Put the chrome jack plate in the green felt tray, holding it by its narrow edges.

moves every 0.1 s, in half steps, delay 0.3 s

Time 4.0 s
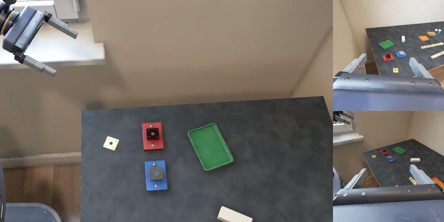C561 R458695271542540582591487460110e364637228 L448696397587540471469500405110e355633361

hold
L503504495500500502500
L511512486501500504492
L524528470502500511500
R498498500 L536542454503500515493
L546550442505498517500
L549552436504496519493
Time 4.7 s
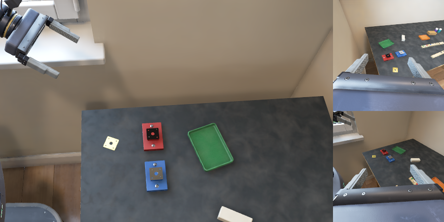C561 R459695271542540582591487460110e365637228 L450698395586542472469499405102e355633361

L551554437505494517500
L553552439505492515493
L553552437504492513500
L553550437504490511493
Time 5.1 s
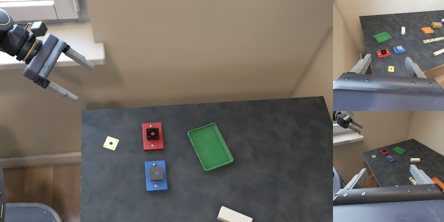C561 R458695270542540582591487460110e364637228 L460709382580554474471498404088e356633366

L556552436504488511500
L555550439502486509494
L556548442503484507500
L557546440503484505493
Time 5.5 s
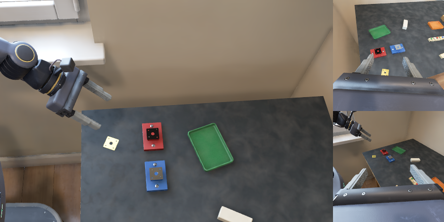C561 R458695270542540582591487460110e364637228 L472721369576562482477499403074e365635378

L559548440502482502500
L560550445502480502500
L559554450500478500500
L557558460500476498500
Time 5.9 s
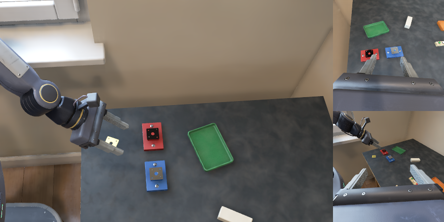C561 R459695270542540582591487460110e364637228 L485732356574566491489500401061e388642395

L545552476500480498500
L528536491500486498500
L514520501
L504506501
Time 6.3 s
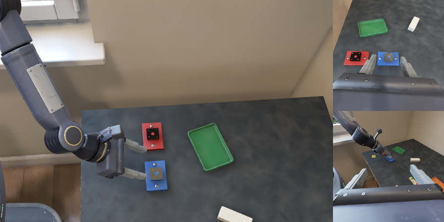C561 R459695270542540582591487460110e364637228 L497744346574567504505500400061e417656397

hold
hold
hold
hold
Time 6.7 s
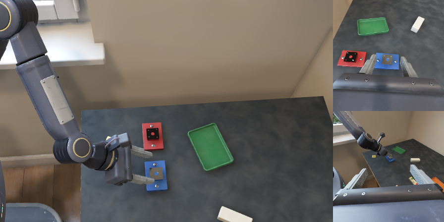C561 R458695270542540582591487460110e364637228 L500748346575566507509500400061e425662395

hold
L498498502
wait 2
L498498500500500500496
L504504501
L512512502500498500489
L518524503
L520530502498500500492
L516532503
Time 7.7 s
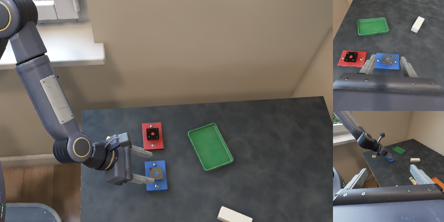C561 R459695270542540582591487460110e364637228 L501748346575566507509500400061e425662396

L510530502
L502522500500500498500
L500514500
hold
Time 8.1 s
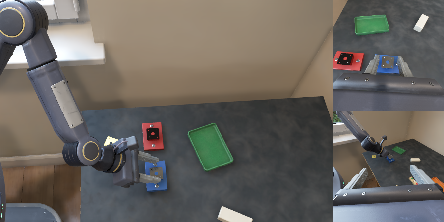C561 R459695270542540582591487460110e364637228 L505754347574566507510499401046e430667396

L500500500500500500497
L498498500500500500497
hold
hold
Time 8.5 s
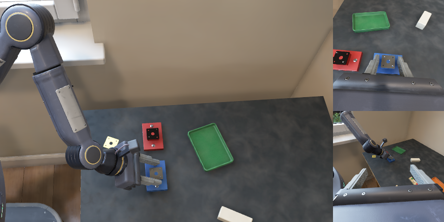C561 R459695270542540582591487460110e364637228 L505758347575566507510500401046e432670396

L498498500500500500482
hold
hold
hold
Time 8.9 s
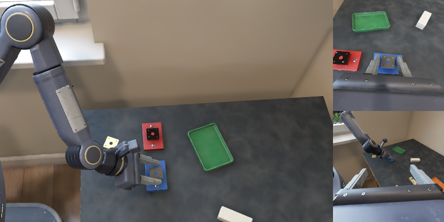C561 R459695270542540582591487460110e364637228 L505758347575566507510500401036e432670396

hold
L500498500500500500490
hold
hold
hold
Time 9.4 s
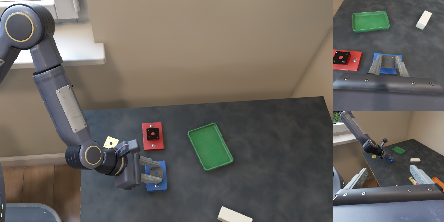C561 R459695270542540582591487460110e364637228 L505758347575566507510500401034e432670396

hold
L498494500
L498488500
L498480500
L500472502
L511468508500498500500
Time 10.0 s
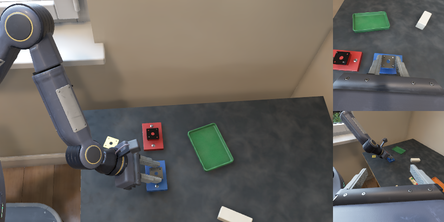C561 R459695270542540582591487460110e364637228 L505757347575566507510500401034e432670396

L525468517500496500500
L549474532500490498500
L571478545501484496500
L580486548500482498500
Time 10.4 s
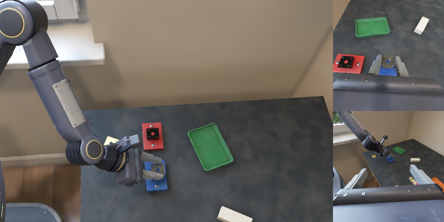C561 R458695270542540582591487460110e364637228 L507752348575566508511500401034e429666395

L582492551500482498500
L581500553501482496500e534540494
L580508550501484496500
L574520547500484498500
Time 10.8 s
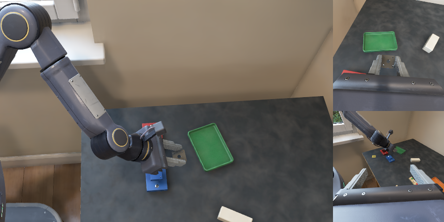C561 R459695270542540582591487460110e364637228 L523748357574565517522500402034e431668394

L567528542501484496500
L543532529
L518526512500496498500
L503514505
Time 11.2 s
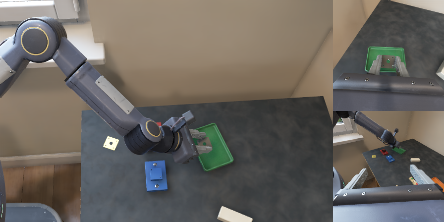C561 R459695270542540582591487460110e364637228 L540751367572564526534500406034e438676392

hold
hold
hold
hold
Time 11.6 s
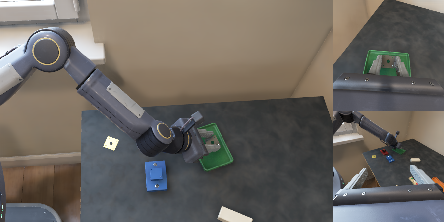C561 R459695270542540582591487460110e364637228 L544756370572563529537499407034e443683390

L498510500
L498520500
L498524500
L498520500
L498516500
L498510500
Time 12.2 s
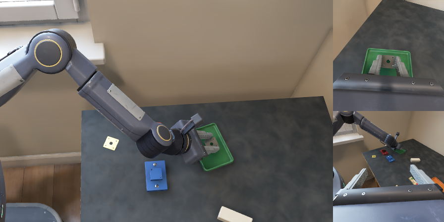C561 R459695270542540582591487460110e364637228 L544759370572563529537500407034e443684390

hold
hold
L498498500502500502511
hold
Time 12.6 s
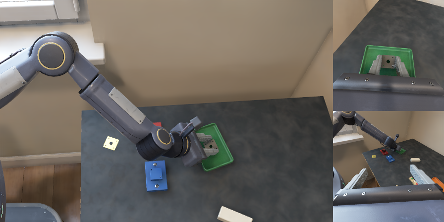C561 R459695270542540582591487460110e364637228 L544762370572563529537500407034e444686390

L498498500500498500500
hold
hold
hold
L498496502
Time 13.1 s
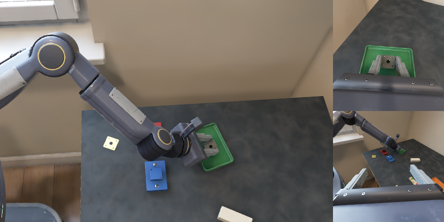C561 R459695270542540582591487460110e364637228 L544762370571564529538500407042e444686390

L498484502
L494468499
L481446492
L466428485
L451424480
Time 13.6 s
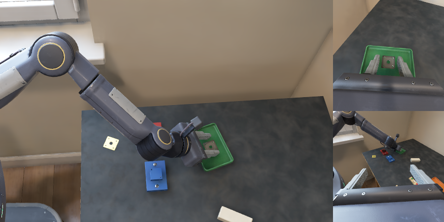C561 R459695270542540582591487460110e364637228 L544761370571564529538500408045e444685390

L445436479
L453452480
L468472488
L485488495
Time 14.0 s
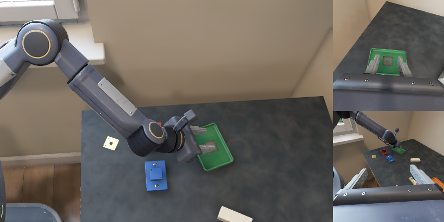C561 R459695270542540582591487460110e364637228 L537748367571563529538500407045e438675391

hold
hold
hold
hold
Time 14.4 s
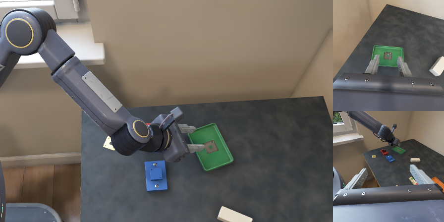C561 R459695270542540582591487460110e364637228 L530741364571564529538500407045e434669391

hold
hold
hold
hold
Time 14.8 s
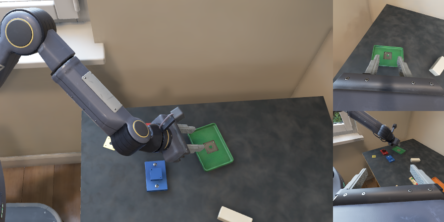C561 R459695270542540582591487460110e364637228 L530741364571564529538500408045e434669391

hold
hold
hold
hold
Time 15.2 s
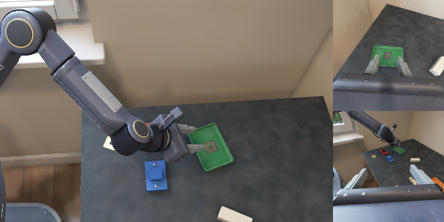C561 R459695270542540582591487460110e364637228 L530741364571564529538500408045e434669391

done
